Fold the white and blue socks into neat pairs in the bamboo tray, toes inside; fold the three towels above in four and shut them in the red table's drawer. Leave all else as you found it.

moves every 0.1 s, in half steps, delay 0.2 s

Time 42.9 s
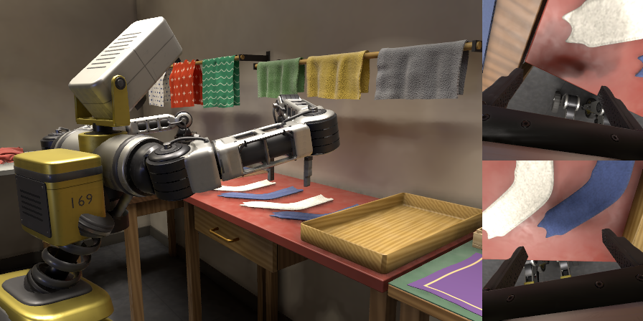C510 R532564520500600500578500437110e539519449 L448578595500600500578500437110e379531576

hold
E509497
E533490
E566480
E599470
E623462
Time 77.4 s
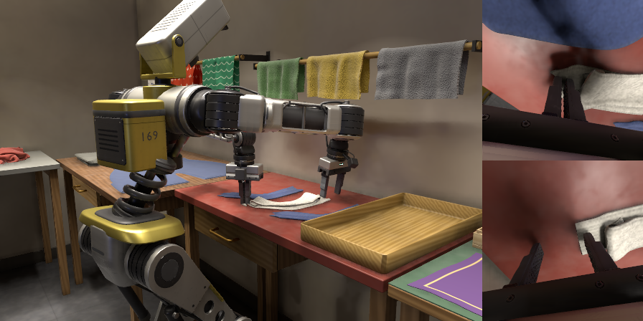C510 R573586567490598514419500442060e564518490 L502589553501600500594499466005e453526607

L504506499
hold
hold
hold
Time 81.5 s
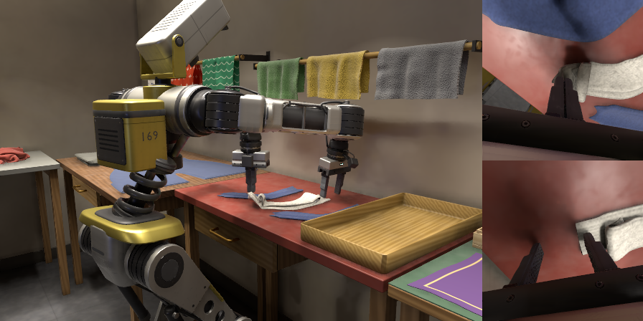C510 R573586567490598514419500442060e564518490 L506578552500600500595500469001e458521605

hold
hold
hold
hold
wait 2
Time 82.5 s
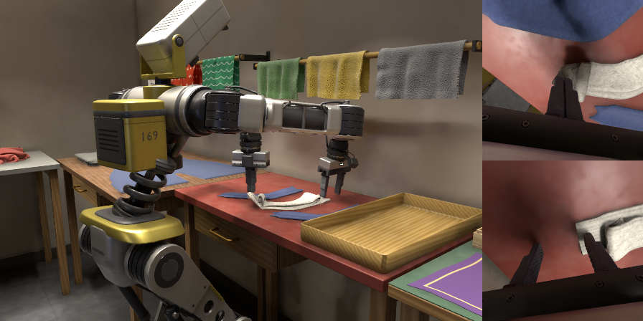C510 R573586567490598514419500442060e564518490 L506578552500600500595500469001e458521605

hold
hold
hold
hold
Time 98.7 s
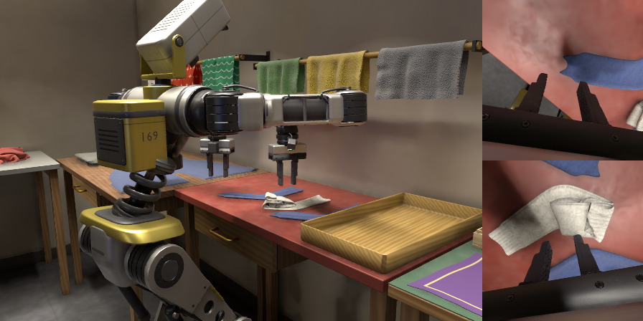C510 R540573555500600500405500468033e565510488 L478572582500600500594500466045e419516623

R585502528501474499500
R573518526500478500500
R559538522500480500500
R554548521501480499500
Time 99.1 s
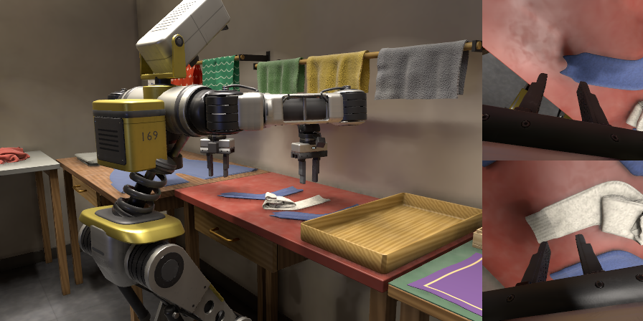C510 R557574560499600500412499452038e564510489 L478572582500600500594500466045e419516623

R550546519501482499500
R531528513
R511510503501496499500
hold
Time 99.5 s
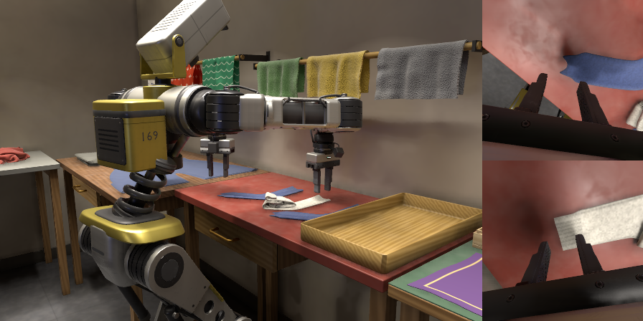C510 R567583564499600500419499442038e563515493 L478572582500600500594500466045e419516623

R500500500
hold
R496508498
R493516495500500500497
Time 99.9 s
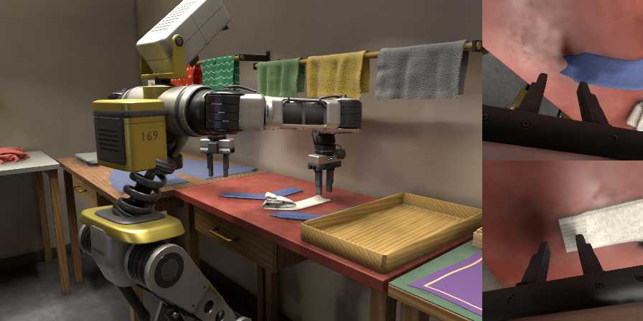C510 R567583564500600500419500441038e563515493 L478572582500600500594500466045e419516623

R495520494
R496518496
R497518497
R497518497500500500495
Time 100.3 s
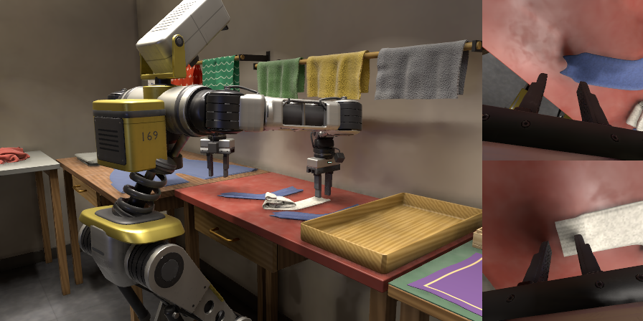C510 R566587563500600500419500441035e563516493 L478572582500600500594500466045e419516623

R497512497
R497504497500500500494
R496504496
R496504496499500499494
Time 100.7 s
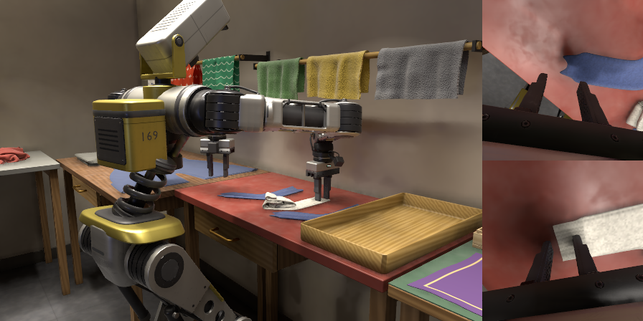C510 R565589563500600501419500441024e563517492 L478572582500600500594500466045e419516623

R496504496
R496504496499500501494
R495504494
R496504496500500500496
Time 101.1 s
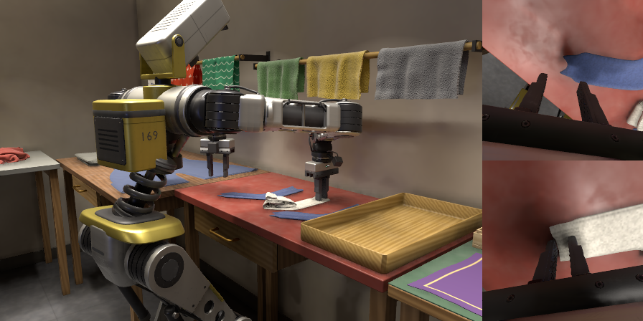C510 R565589562500600500419500441012e564517492 L478572582500600500594500466045e419516623

R496504496
R496504496500500500495
R493504495
R493504495
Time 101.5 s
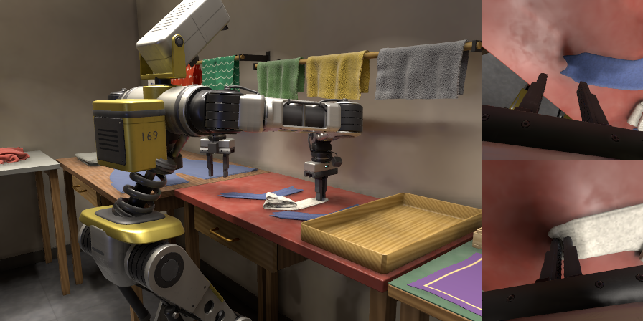C510 R564589561500600500419500441002e564517491 L478572582500600500594500466045e419516623

hold
hold
hold
R499492499
R497480497499502501500
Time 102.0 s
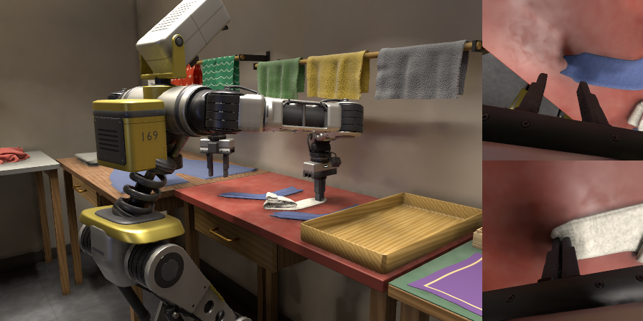C510 R563589561500600500419500441002e564517491 L478572582500600500594500466045e419516623

R497472497500504500500
R494470497500504500500
R489464494500508500500
R483458491500512500500
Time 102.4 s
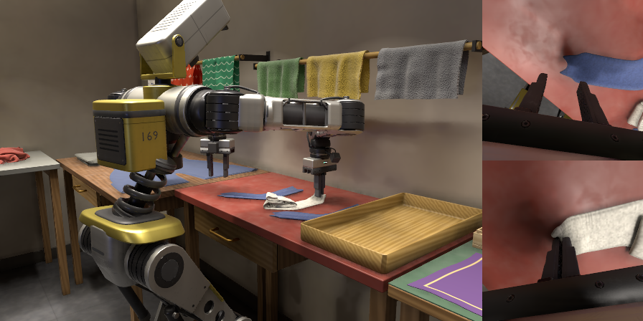C510 R562584560500600500418500443002e564515490 L478572582500600500594500466045e419516623

R479456489500514500500
R476456489500514500500
R471462486500516500500
R463468483500518500500
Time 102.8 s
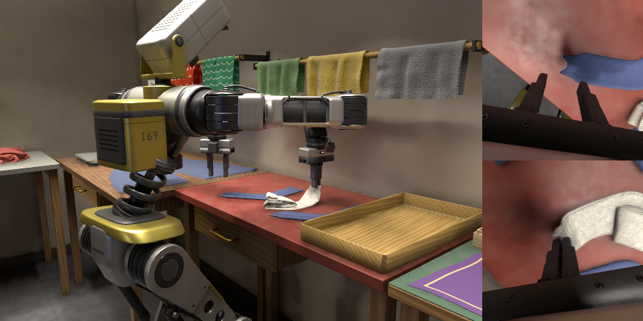C510 R559576559500600500413500450002e565512487 L478572582500600500594500466045e419516623

R458472481499518501500e500478492
R458474481499518501500e500480494
R457482483500518500500
R455492481500520500500
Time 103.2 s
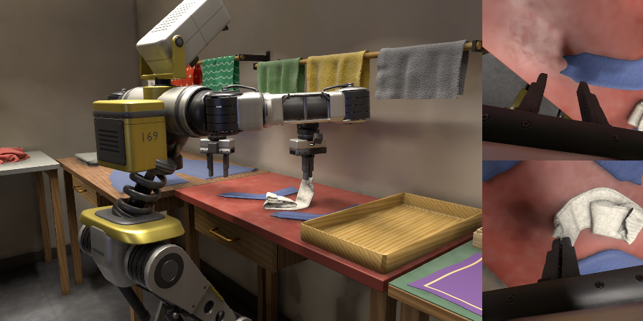C510 R550568554500600500407500463002e565507484 L478572582500600500594500466045e419516623

R455498484500520500500
R455500484499518501500
R457508485499518501500
R459518488500518500500
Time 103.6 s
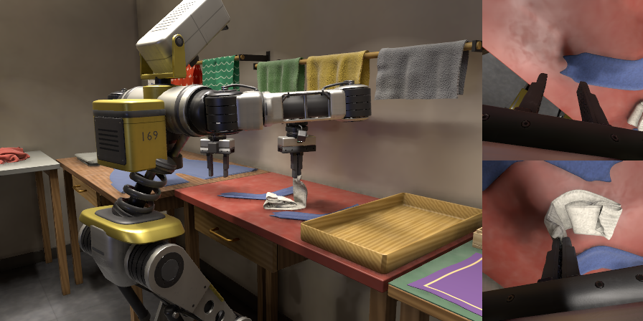C510 R540567551500600500403500476002e565506483 L478572582500600500594500466045e419516623

R459524491500516500500
R459524491500516500500
R466526493500514500500
R476530495500512500500
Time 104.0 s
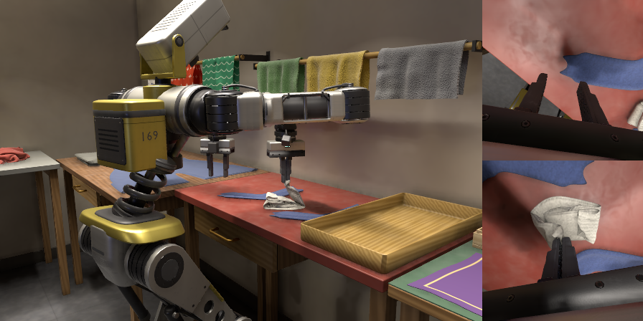C510 R532571549500600500401500487002e565508485 L478572582500600500594500466045e419516623

R479532498500512500500
R479530498500512500500
R487518498
R496506498
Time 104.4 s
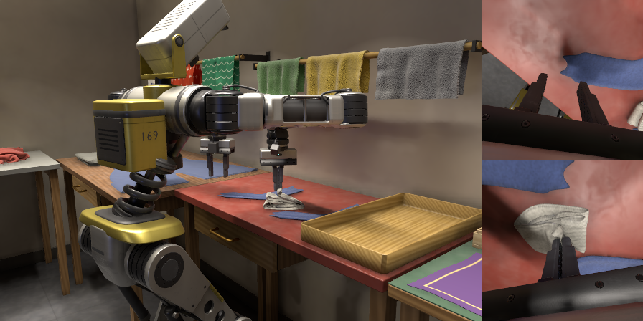C510 R526578548500600500400500498002e565512488 L478572582500600500594500466045e419516623

hold
hold
R494504500
R489506500
R486508499
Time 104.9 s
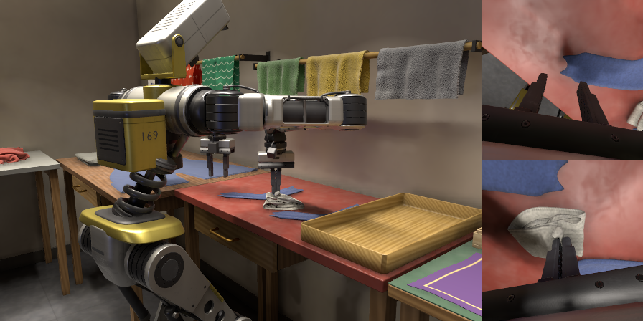C510 R526579548500600500400500498002e565512488 L478572582500600500594500466045e419516623

R486508499500500500511
R487506498
R489504500500500500513
R489502500
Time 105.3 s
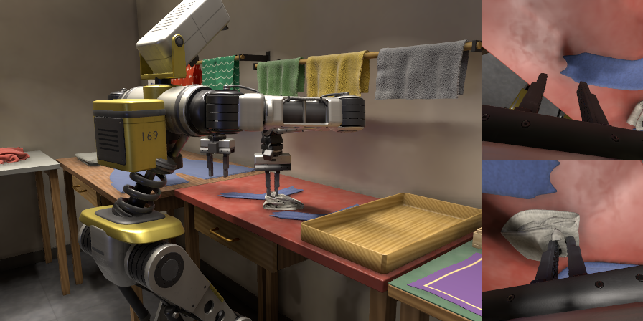C510 R522581547500600500400500498013e564513490 L478572582500600500594500466045e419516623

R487502501
R484502501
R482500501
R479500501e498496513
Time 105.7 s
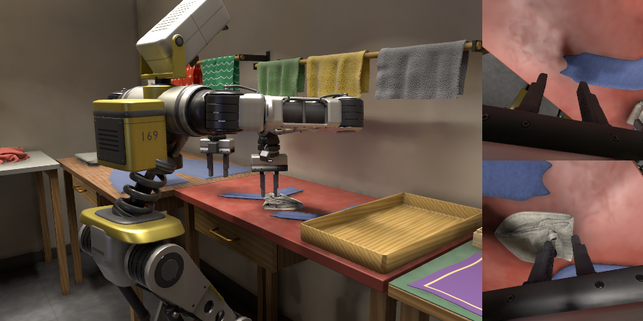C510 R520581547500600500400500498026e564514492 L478572582500600500594500466045e419516623

R480498499e497494514
R487482501500492500500e500490506
R496466501500486500504e501480501
R500458500500482500500
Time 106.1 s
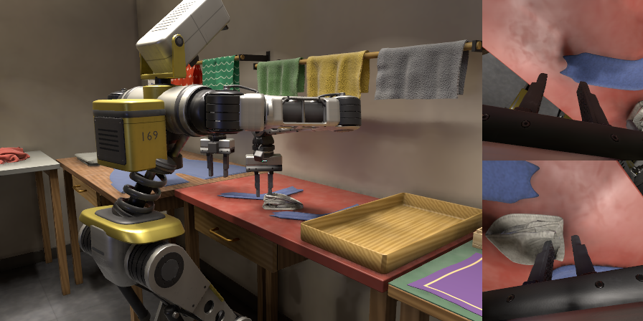C510 R516580547500600500400500496026e563513494 L478572582500600500594500466045e419516623

R501462499499482501500
R500474500
R500492500500496500500
hold
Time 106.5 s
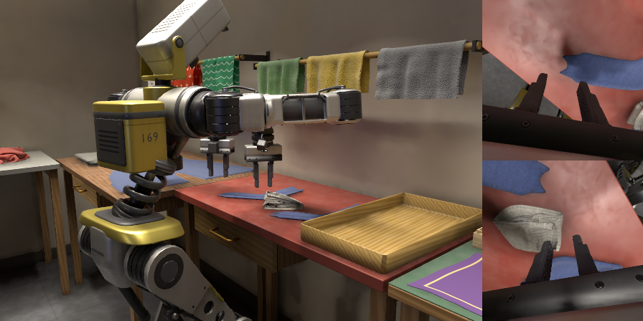C510 R516572547500600500401500485030e563509494 L478572582500600500594500466045e419516623

hold
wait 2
R506500500500486500507
R511502500500470500516
R513502499500462500500
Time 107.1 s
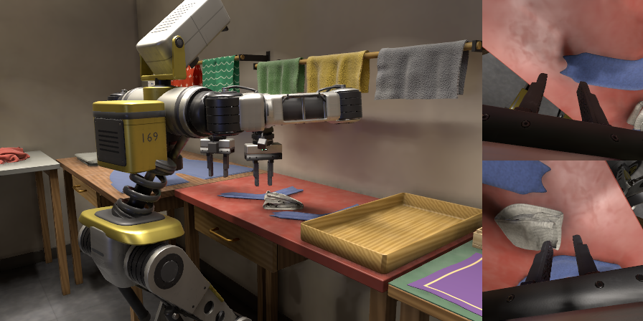C510 R516572547500600500401500483031e563509494 L478572582500600500594500466045e419516623

R513502499500462500508
R514500501500464500500
R514500501500464500508
R513502499500462500500
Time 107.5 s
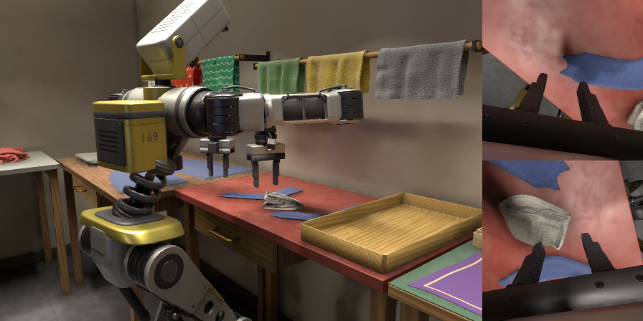C510 R519572547500600500409500458054e564509492 L478572582500600500594500466045e419516623

R513502499500462500507
R514502498500464500500
R514500498500464500509
R514500501500464500500e500492494
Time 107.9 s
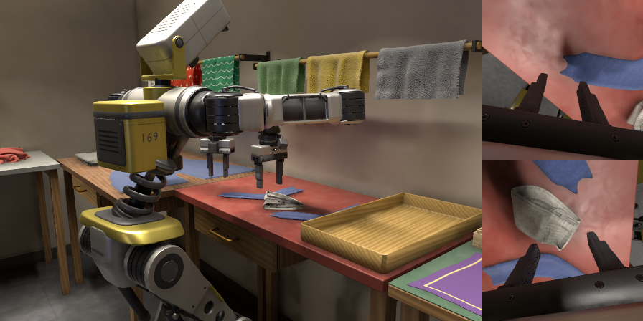C510 R522573547500600500425500434069e564509489 L478572582500600500594500466045e419516623

R513500502500464500508
R514502501500464500500
R514502498500462500508
R514502498500462500500
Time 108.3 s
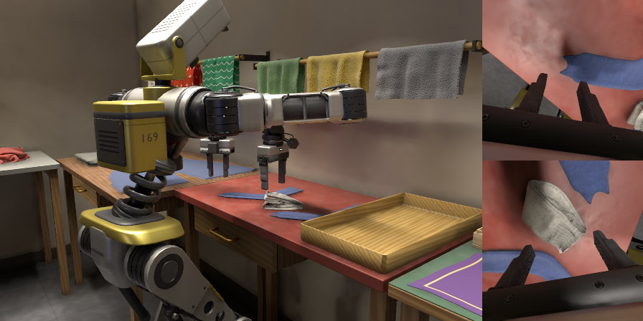C510 R525573547500600500445500417086e565508488 L478572582500600500594500466045e419516623

R513500499500464500507
R513500499500464500500
R513502499500464500508
R514502501500464500500
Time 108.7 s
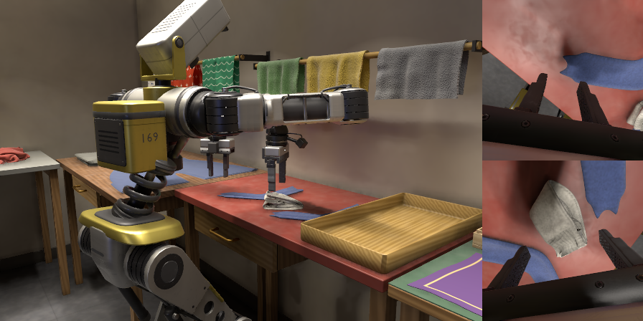C510 R527573547500600500470500405101e565509486 L478572582500600500594500466045e419516623

R513500499500466500500
R507500499500478500500
hold
hold
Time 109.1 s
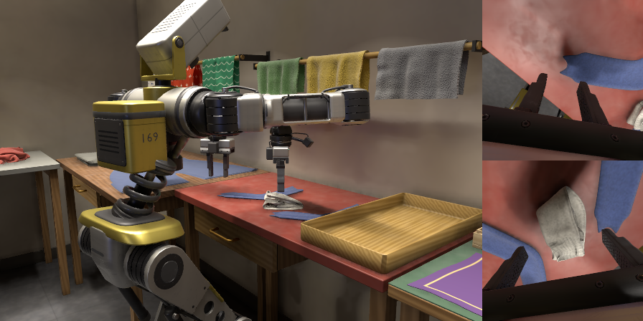C510 R530573547500600500495500400109e565509484 L478572582500600500594500466045e419516623

R500518500500500500491
R501534499500500500482
R503542500
R503540500e498514504
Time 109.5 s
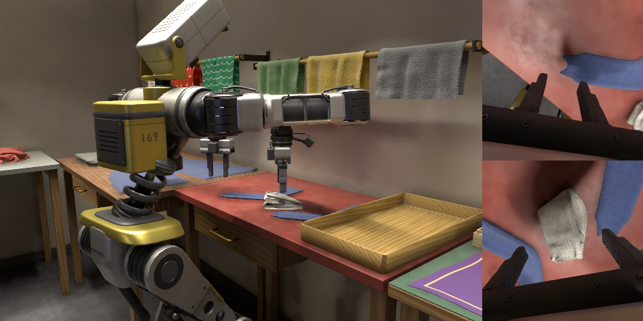C510 R530576547500600500497500400092e565511484 L478572582500600500594500466045e419516623

R501538499e498512504
R500534500e498514504
R500534500e498516504
R500530500
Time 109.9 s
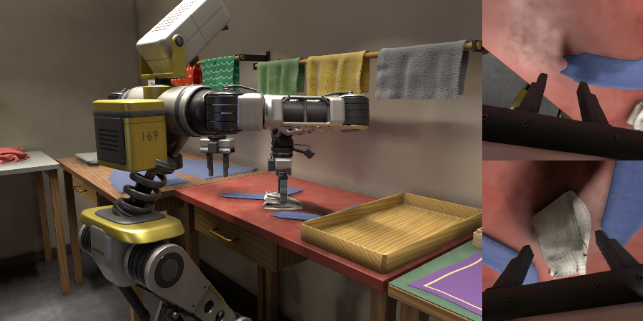C510 R531584546500600500496500400091e565514485 L478572582500600500594500466045e419516623

R501518499
R500506500
hold
R500500500500500500492
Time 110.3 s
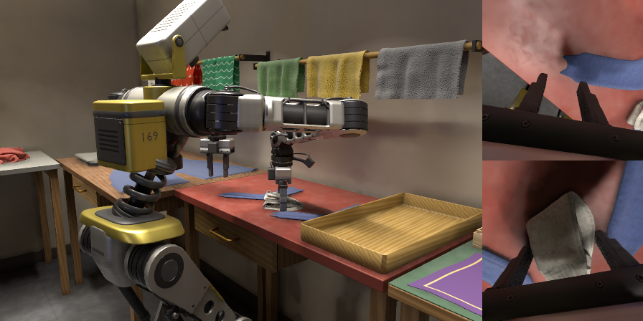C510 R531589547500600500496500400091e565516486 L478572582500600500594500466045e419516623

hold
hold
hold
R500500500500500500492
hold
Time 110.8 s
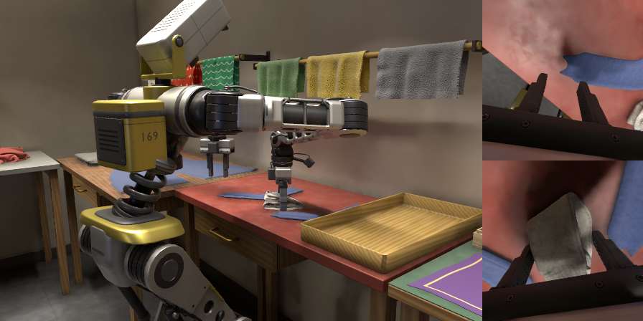C510 R531589546500600500496500400083e565516486 L478572582500600500594500466045e419516623

R500500500500500500491
hold
R500500500500500500492
hold
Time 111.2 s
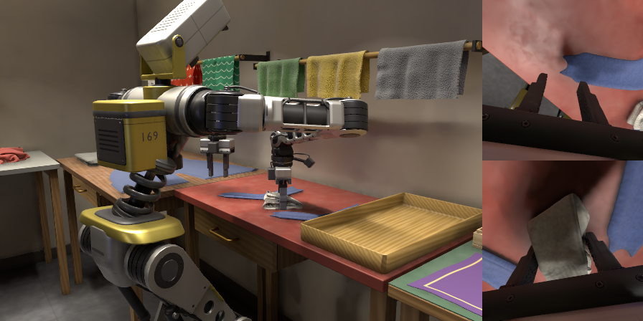C510 R531589546500600500496500400066e565516486 L478572582500600500594500466045e419516623

R500500500500500500492
hold
R500500500500500500491
hold
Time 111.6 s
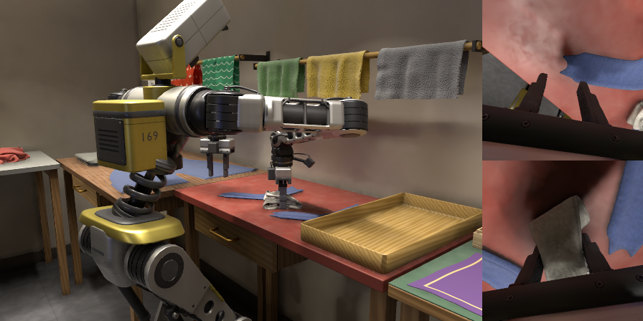C510 R531589546500600500496500400051e565516486 L478572582500600500594500466045e419516623

hold
hold
hold
hold
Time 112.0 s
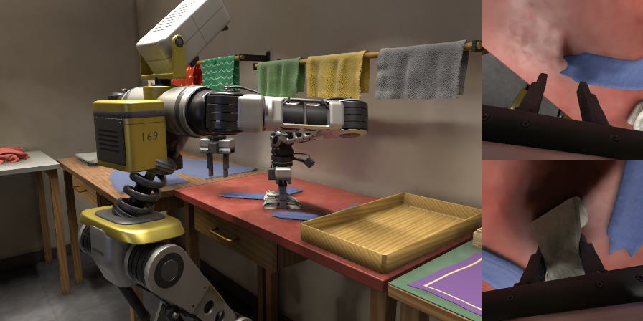C510 R531589546500600500496500400042e565516486 L478572582500600500594500466045e419516623

R500492500
R500482500
R500478500
R500478500
R500478500
R500478500
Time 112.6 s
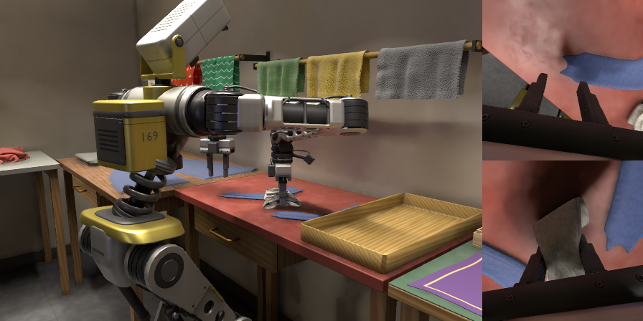C510 R531585546500600500496500400042e565514485 L478572582500600500594500466045e419516623

hold
R500496500
hold
hold
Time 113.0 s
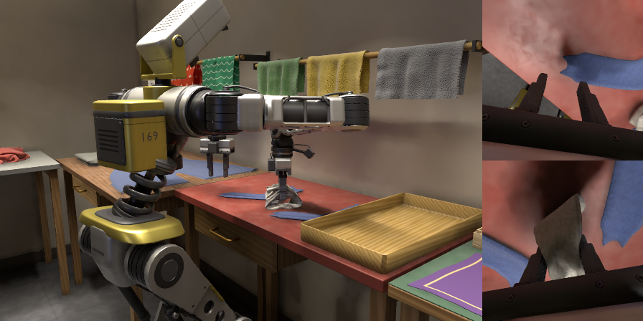C510 R531582546500600500496500400042e565513485 L478572582500600500594500466045e419516623

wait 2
R500496500500500500495
R500490500500500500490
R500488500
R500486500500500500497
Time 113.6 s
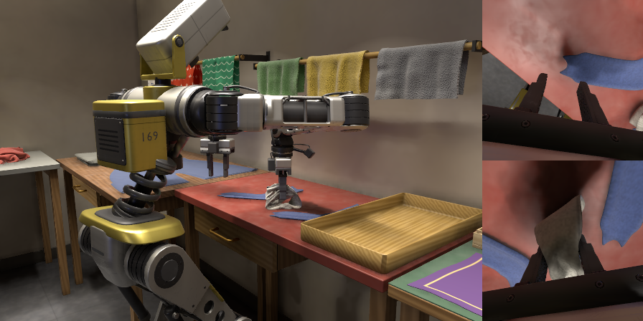C510 R531581546500600500496500400032e565512485 L478572582500600500594500466045e419516623

R504476499500498500500
R507466496500496500500
R509462495500496500500
R510462493500496500500
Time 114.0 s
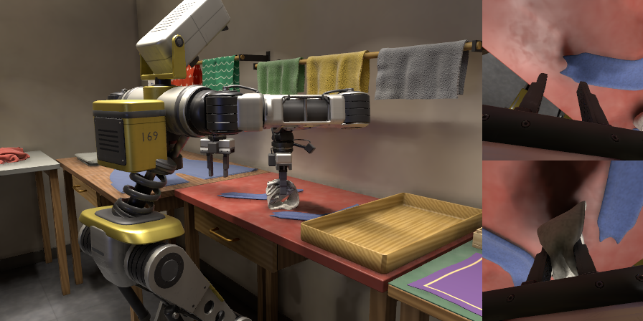C510 R532576546500600500498500400029e565510483 L478572582500600500594500466045e419516623

R510462493500494500500
R512464492500494500503
R525472483500492500500
R541484473500490500500
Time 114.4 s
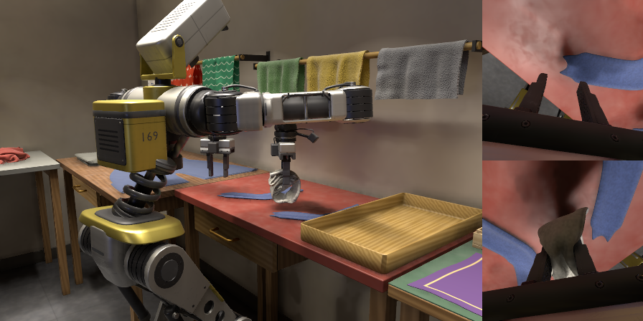C510 R534568545500600500502500400032e566506480 L478572582500600500594500466045e419516623

R548490469500490500497
R548490469500490500500e498490453
R548490469500488500500
R548490469499488499500
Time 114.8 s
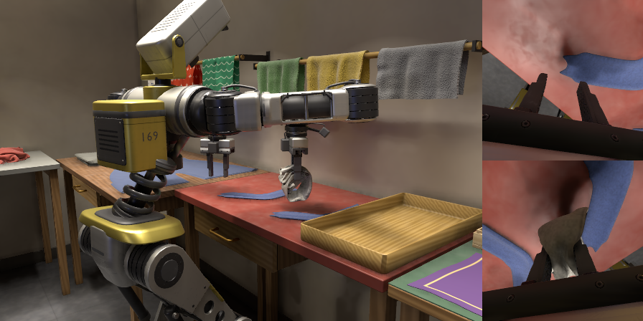C510 R543565539500600500509500400029e566505470 L478572582500600500594500466045e419516623

R549490468499488499500
R549490468500488500500
R552494468500488500503
R554498467500488500500
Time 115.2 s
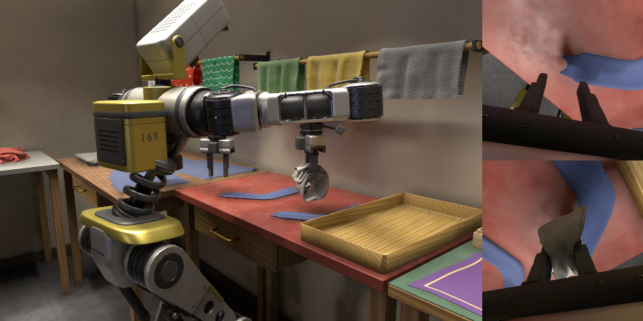C510 R554563532500600500518500402029e565505460 L478572582500600500594500466045e419516623

R554500467500488500500
R554500467499488499497
R555500466499488499500
R555500466500486500500
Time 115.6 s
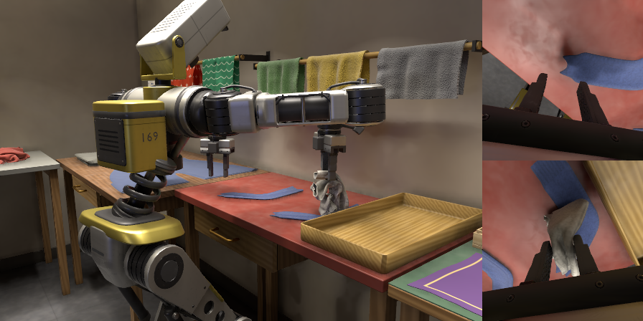C510 R565562525500600500527500404032e563506453 L478572582500600500594500466045e419516623

R555500466500486500500
R555500466500488500500
R555500466499488499500
R554500467499488499500
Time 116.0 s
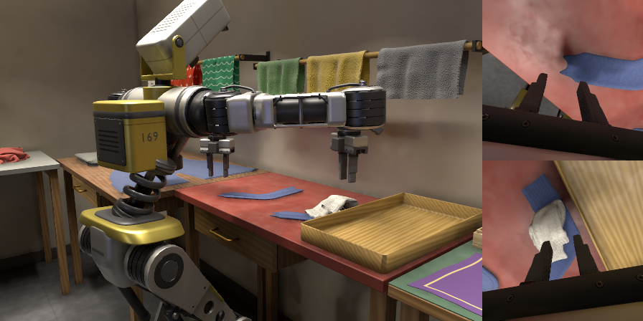C510 R577562517500600500536500407029e561508447 L478572582500600500594500466045e419516623

R554500467500488500500e493494487
R555500468500486500500
R557500467500486500500
R555500466499488499503
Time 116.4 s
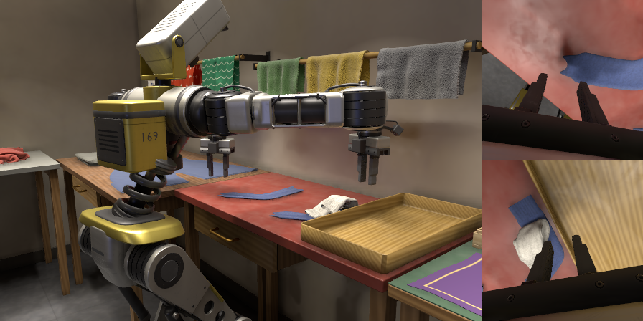C510 R589562510500600500545500411029e560507444 L478572582500600500594500466045e419516623

R555500466499488499500
R554502467500488500500
R549512471500490500500
R544522474500492500500
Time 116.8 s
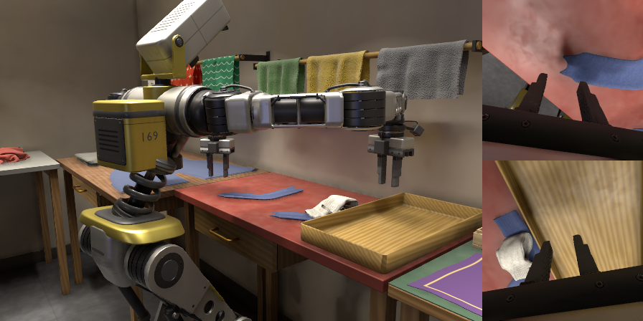C510 R601563503500600500553500415032e560508444 L478572582500600500594500466045e419516623

R541526476499492499500
R538526479500494497500
R526530487
R513534493500498500500
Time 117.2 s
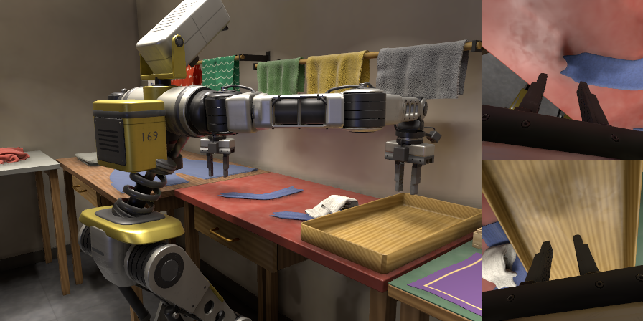C510 R609568498500600500558500419032e560509445 L478572582500600500594500466045e419516623

R506536497
R504532499
R501520499
hold
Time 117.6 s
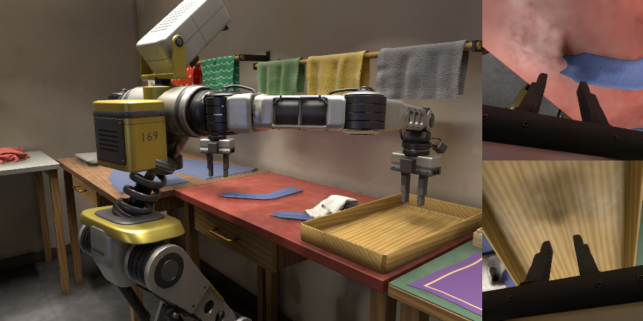C510 R612575497500600500559500419032e561510446 L478572582500600500594500466045e419516623

R500500500
hold
R497496503500502500514
R474476516500508500500
R451452529500516500528
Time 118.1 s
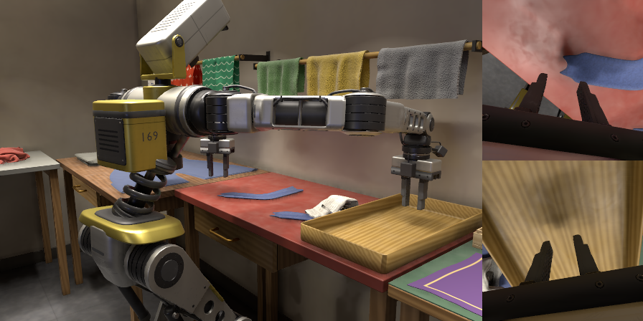C510 R612576497500600500559500419032e561511446 L478572582500600500594500466045e419516623

R440440536500518500500
R439446537500518500508
R439466543500520500500
R439488548500520500507e502492509
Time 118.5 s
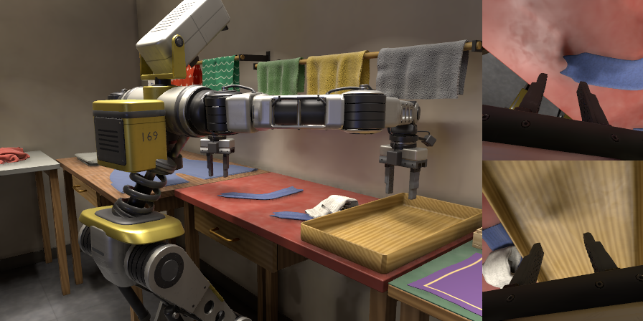C510 R602566503500600500550500413068e560509444 L478572582500600500594500466045e419516623

R437500553501520501500e508490520
R437502553501520501508
R437500553501520501500
R437500553500520500507
